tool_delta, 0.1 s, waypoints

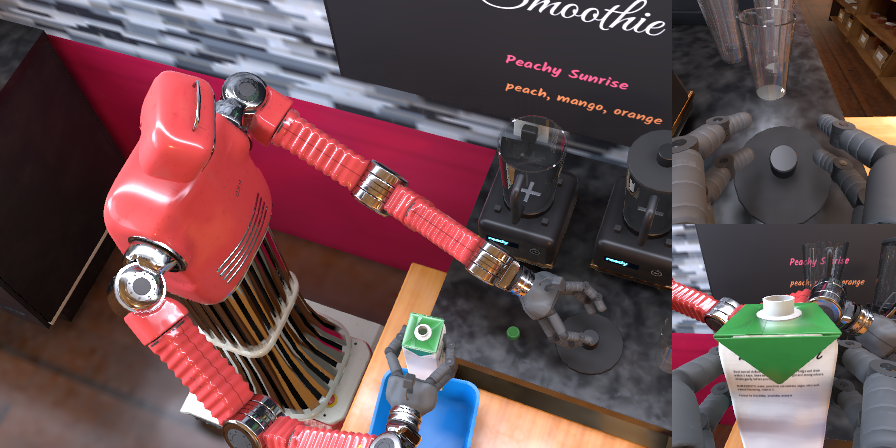R -69 1562 628, 28 10 95, 96 0 -28, 60, tips 18 -40 146, 18 36 146, -18 36 146, -18 -40 146. L 244 1662 684, 78 50 -39, -44 0 -90, 57, tips 18 37 147, 18 -36 146, -18 -36 146, -18 36 146. Camera 1757, -13 86 49, 99 15 0

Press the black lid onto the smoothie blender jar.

R502501499501500500486t500526494i500462486m500462486r500540487 L462500539500500500469t500483500i500516500m500516500r500484500
